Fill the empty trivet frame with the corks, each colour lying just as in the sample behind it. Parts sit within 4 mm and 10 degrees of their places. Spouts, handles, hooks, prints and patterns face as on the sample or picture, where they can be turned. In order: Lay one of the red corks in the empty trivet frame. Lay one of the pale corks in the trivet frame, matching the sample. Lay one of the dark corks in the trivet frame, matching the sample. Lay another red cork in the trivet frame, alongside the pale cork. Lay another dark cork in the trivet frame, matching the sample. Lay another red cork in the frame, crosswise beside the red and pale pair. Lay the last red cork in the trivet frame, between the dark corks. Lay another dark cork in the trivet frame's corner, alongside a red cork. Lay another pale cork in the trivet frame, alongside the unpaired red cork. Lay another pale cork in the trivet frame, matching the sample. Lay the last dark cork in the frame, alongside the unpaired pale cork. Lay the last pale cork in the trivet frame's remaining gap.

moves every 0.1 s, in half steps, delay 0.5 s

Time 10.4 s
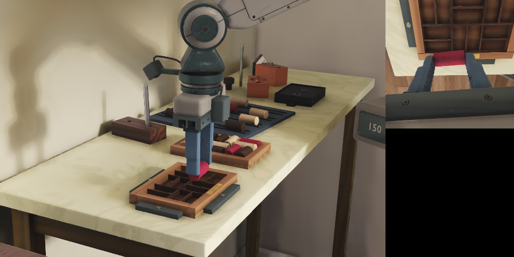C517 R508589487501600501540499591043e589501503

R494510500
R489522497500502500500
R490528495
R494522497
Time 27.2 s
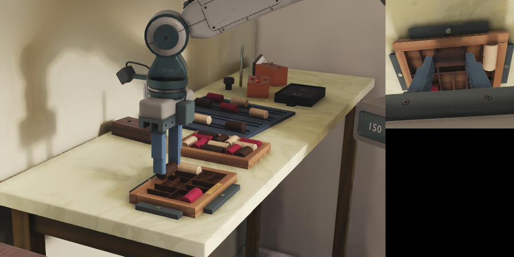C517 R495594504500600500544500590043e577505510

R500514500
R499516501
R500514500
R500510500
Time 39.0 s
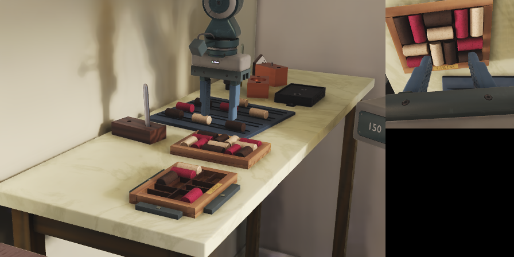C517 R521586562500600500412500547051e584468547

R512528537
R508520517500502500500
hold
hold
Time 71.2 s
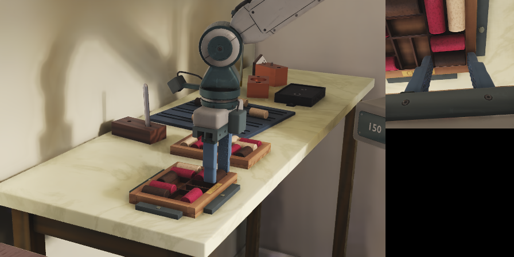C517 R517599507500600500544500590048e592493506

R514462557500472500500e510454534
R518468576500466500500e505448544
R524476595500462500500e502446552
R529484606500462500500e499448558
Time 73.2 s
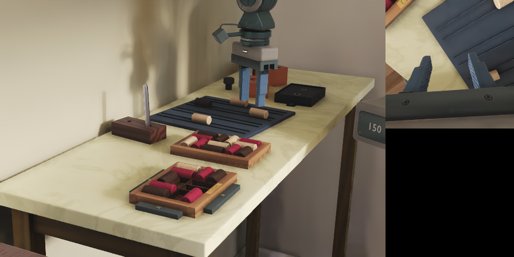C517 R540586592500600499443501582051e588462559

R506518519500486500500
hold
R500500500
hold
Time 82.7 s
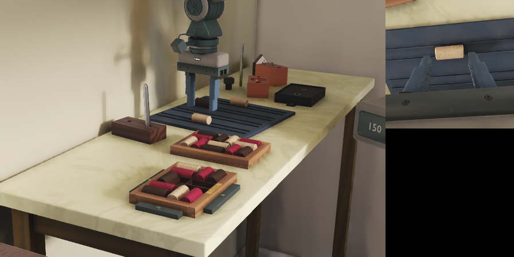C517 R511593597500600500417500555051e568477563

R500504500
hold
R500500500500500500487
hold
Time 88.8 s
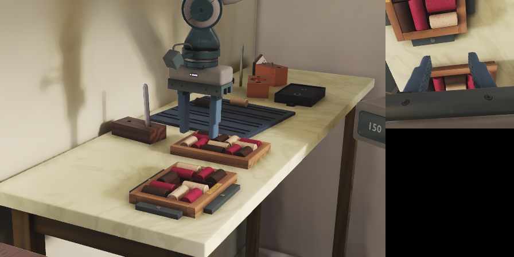C517 R509586533500600500412500548051e581477532

R503500611
R503500613500504500500
R505498612500504500500
R503500611500504500500
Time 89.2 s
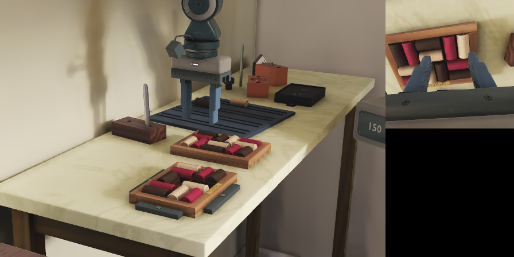C517 R509586556500600500414500551051e579474543

R503500611503504500500
R502500612503504500500
R503500611500504500500e478510550
R505502612500504500500
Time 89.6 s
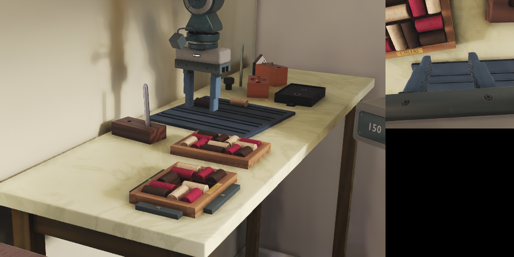C517 R510586582500600499415500553051e575473553

R503506611500504500500
R504508608500504500500
R503514598
R503520584501504501500
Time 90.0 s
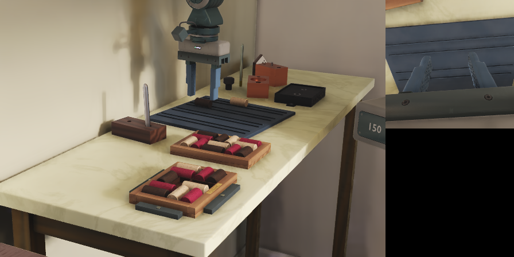C517 R511586602500600500417500555051e571474564

R503526560
R501526537500502500500
R499518517
hold
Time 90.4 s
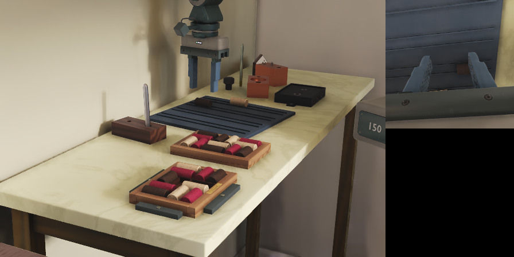C517 R512587624500600500418500557051e566478576

R501500501
hold
R500500500
hold
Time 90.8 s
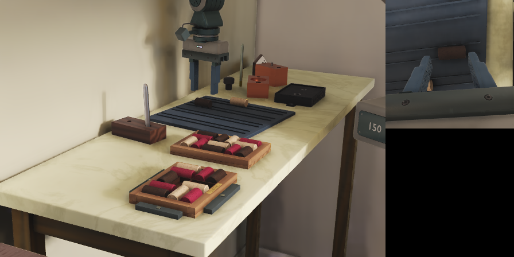C517 R512592633500600499419501558051e563482583

hold
hold
hold
R500512500
R499524501
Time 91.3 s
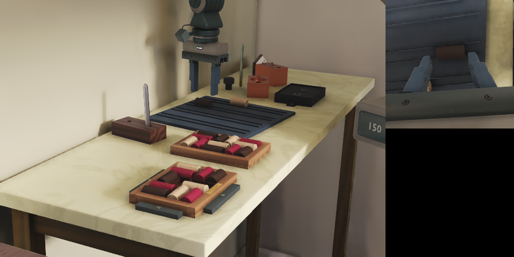C517 R512592633500600500419500558051e563482583

R499526501
R499520501e490514498
R500512500
hold
hold
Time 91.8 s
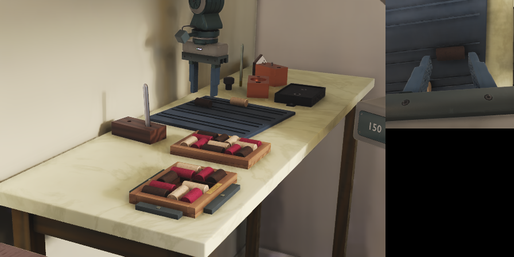C517 R512595633500600500419500558051e562484583

R500500500500500500487
R500500500
hold
hold
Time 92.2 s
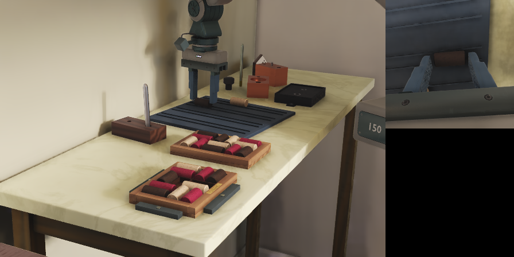C517 R512598633500600500419500558051e561486583

R500498500
R500486500500500500494
R500474497
R502462485
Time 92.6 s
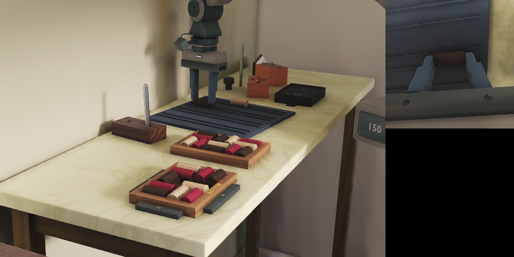C517 R512598634500600500419500558043e561486583

R500460467500498500500
R498462442500496500500
R498470421500496500500
R499480401500496500500
R499486390500496500500
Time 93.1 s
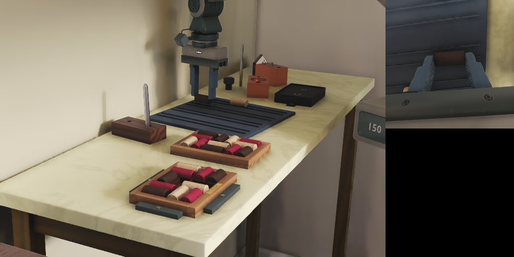C517 R512593633500600500419500558043e563483582

R498492382500496500500e524482432
R498496382500496500500
R498498382
R500500384499496499500
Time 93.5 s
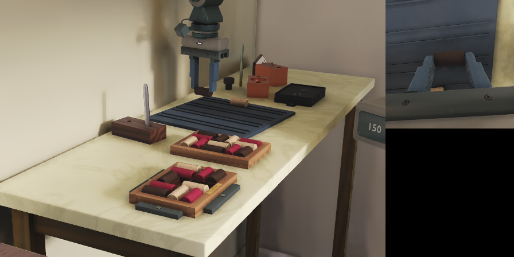C517 R512587618500600500417500556043e568477573

R498500382499496499500
R498500382499496499500
R498500382500496500500e521502440
R498500382500496500500
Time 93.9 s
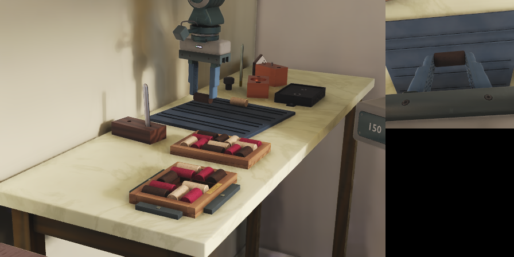C517 R511586593499600500416499554043e573473560

R498500382500496500500
R498500382500496500500
R500500384499496501500
R500500384500496500500
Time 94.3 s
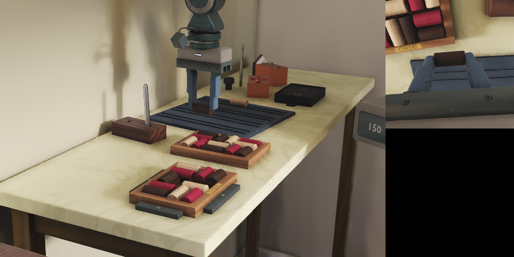C517 R511586569500600500414500552043e577473548

R498500382500496500500
R498502382500496500500e512524445
R498508382499496501500e510530445
R498512385497496500500e507534448
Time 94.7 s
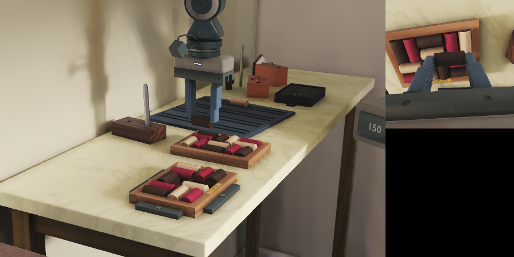C517 R510586545500600500413500549043e581475538

R499518398499496499500e501536456
R498522415500496500500
R499528439
R499532460499498501500
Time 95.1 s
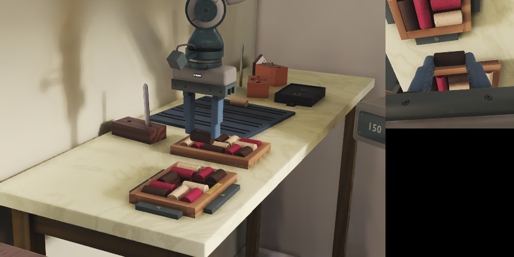C517 R510586521500600500412500547043e584479527

R501522480
R499508493500498500500
R500500500
hold
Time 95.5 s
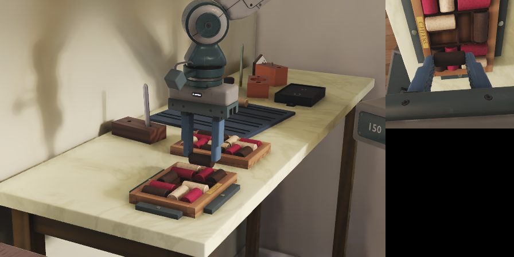C517 R510591503500600500410500545043e583486519

hold
hold
hold
R500498503
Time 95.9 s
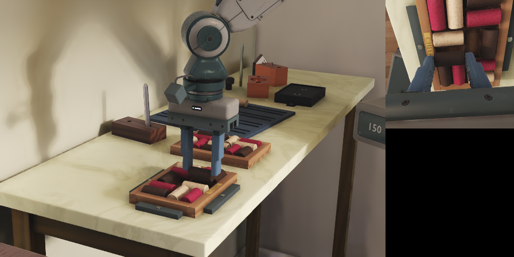C517 R510594500500600500410500544043e583489517

hold
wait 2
R501506499
R501510499
R501514499
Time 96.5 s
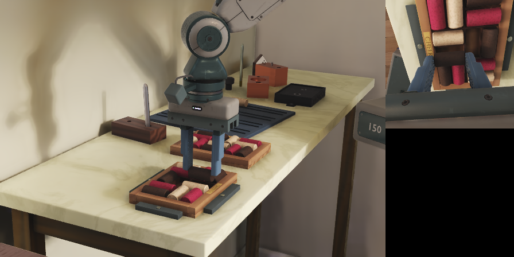C517 R510593501500600500410500544043e583488517

R500516500
R500516500
R500514500
R500510500
R500506500500500500510
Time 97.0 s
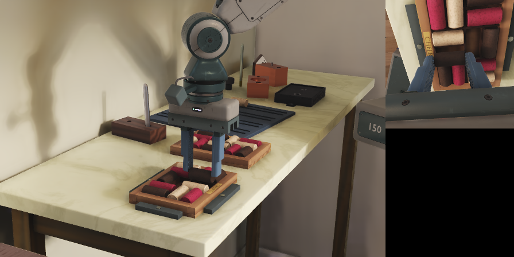C517 R510595500500600500410500544043e582489517

R500502500500500500505
R500496500
R500486500
R500472503
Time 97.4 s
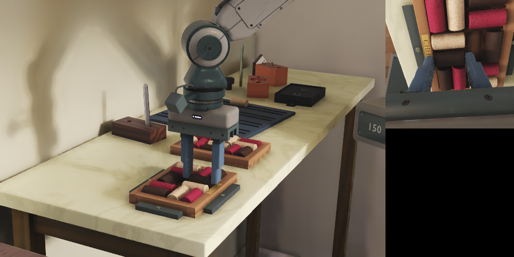C517 R510598500500600500410500544043e581490517

R502462514
R506456530500502500500
R509460554
R512468576500502500503
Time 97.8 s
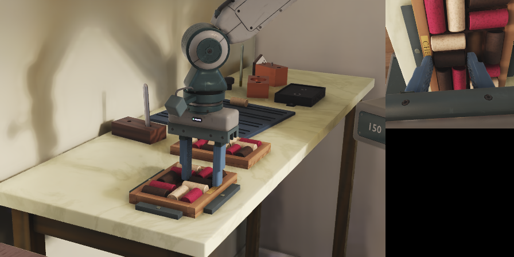C517 R510598500500600500410500544048e582490517

R517478596e511458539
R519484604500502500500e511460542
R521492609e505464544
R520496611500502500500
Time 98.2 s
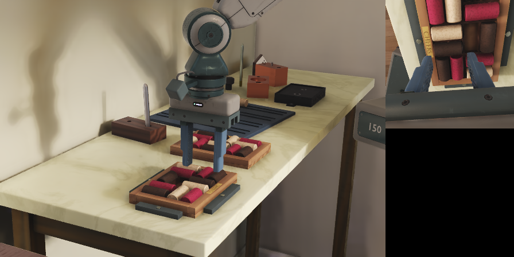C517 R511590504500600500410500544048e584484521

R520498611501502499500
R520498611501502499500
R519500610
R520500611500502500500
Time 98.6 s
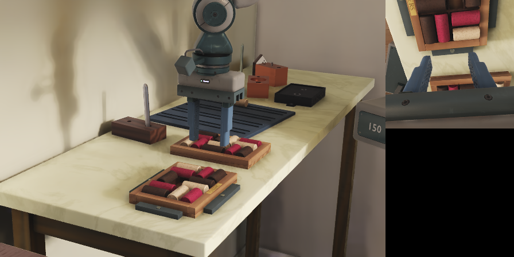C517 R514586524500600500411500545051e586475530

R520500611
R520500611500502500500
R519500610e491492543
R519500610501502499500
